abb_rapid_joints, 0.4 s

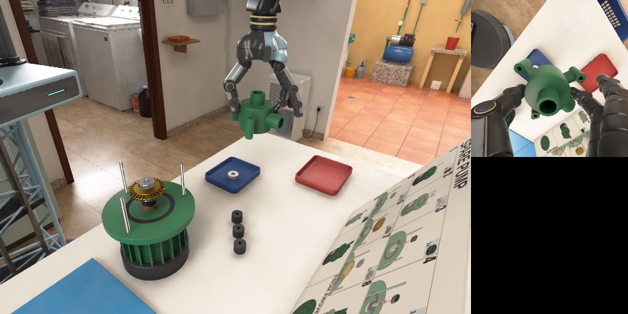R joints 6 40 40 95 -30 56 18, 715 259 210, 1 1 -100, 89 45 1, 76, tips 0 -54 176, 30 94 176, 0 45 178, -30 95 176. Torso joints 565. Base. Camera 896 -411 467, -29 81 -51, 94 35 3
MoveAbsJ [6.4,39.8,40.4,94.6,-29.7,56.3,17.6], vmax, fine, tool0;
g_MoveTo 76.4;
Set_thumb [0.0,-54.3,175.8];
Set_index [30.3,94.2,175.9];
Set_middle [0.0,45.4,177.9];
Set_ring [-30.3,94.9,176.4];
Set_torso [564.8];
Set_base [0.0,0.0,0.0];

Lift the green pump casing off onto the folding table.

MoveAbsJ [-2.9,47.8,37.5,86.8,-33.0,55.5,23.1], vmax, fine, tool0;
g_MoveTo 61.4;
Set_thumb [0.0,-24.7,170.8];
Set_index [30.3,94.3,175.8];
Set_middle [0.0,1.6,164.9];
Set_ring [-30.3,94.5,176.6];
